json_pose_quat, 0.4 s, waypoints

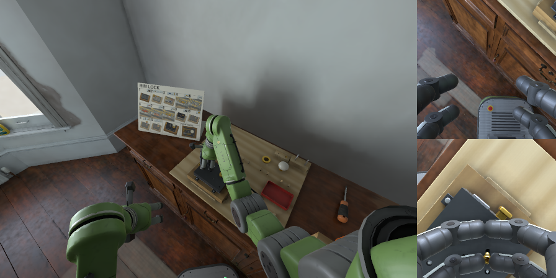R 546 -44 1045, 1 22 -98, 100 -5 0, 0, tips 18 -8 130, 18 6 130, -18 10 131, -18 -10 131. L 311 170 1151, 42 0 -91, 0 -100 0, 58, tips 18 37 147, 18 -37 147, -18 -37 147, -18 37 147. Base. Camera 111 -9 1689, 68 -8 -73, -12 -99 0
{"right": {"position": [0.546, -0.044, 1.045], "rotation": [0.076, -0.721, -0.684, -0.080], "gripper": 0.000, "thumb": [0.018, -0.008, 0.130], "index": [0.018, 0.006, 0.130], "middle": [-0.018, 0.010, 0.131], "ring": [-0.018, -0.010, 0.131]}, "left": {"position": [0.311, 0.170, 1.151], "rotation": [0.000, 0.976, -0.002, 0.216], "gripper": 0.058, "thumb": [0.018, 0.037, 0.147], "index": [0.018, -0.037, 0.147], "middle": [-0.018, -0.037, 0.147], "ring": [-0.018, 0.037, 0.147]}, "base": [0.000, 0.000, 0.000]}

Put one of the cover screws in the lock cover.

{"right": {"position": [0.547, -0.043, 1.039], "thumb": [0.018, -0.007, 0.129], "index": [0.018, 0.004, 0.128], "middle": [-0.018, 0.005, 0.129], "ring": [-0.018, -0.006, 0.129]}, "left": {"index": [0.018, -0.037, 0.146], "ring": [-0.018, 0.038, 0.147]}}
